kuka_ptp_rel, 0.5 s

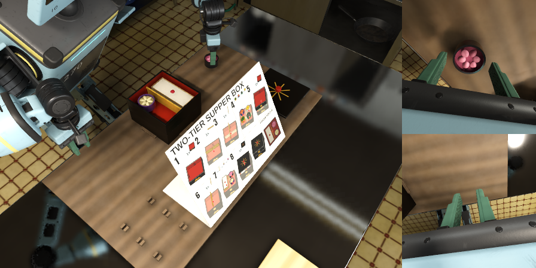R joints 149 69 -96 133 -69 97 75, 358 -289 188, 0 1 -100, -17 -99 -1, 26. L joints 133 70 -105 118 -89 85 -98, 440 353 63, -1 1 -100, 57 -82 -1, 74. Torso joints 348. Base. Camera 916 -600 1000, -28 51 -81, 88 48 0

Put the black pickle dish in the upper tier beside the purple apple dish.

L: PTP_REL {A1 -1.72, A2 -0.17, A3 -0.58, A4 -0.23, A5 -1.50, A6 -1.68, A7 0.09}
